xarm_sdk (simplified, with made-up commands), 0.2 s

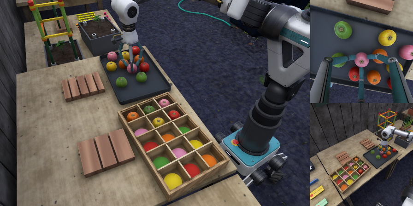R 517 -507 46, 1 0 -100, -44 -90 0, 41, tips 0 -26 199, 23 13 199, -24 14 199. Base. Camera 927 349 736, -38 -59 -71, -84 54 1
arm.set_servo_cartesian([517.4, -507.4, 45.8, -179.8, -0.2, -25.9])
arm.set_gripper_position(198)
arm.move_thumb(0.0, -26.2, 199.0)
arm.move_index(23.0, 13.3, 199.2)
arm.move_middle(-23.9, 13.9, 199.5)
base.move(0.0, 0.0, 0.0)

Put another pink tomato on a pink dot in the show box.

arm.set_servo_cartesian([520.7, -499.3, 85.2, -179.7, -0.1, -24.9])
arm.set_gripper_position(127)
arm.move_thumb(0.0, -16.5, 196.7)
arm.move_index(11.0, 5.8, 195.4)
arm.move_middle(-11.3, 6.6, 196.2)
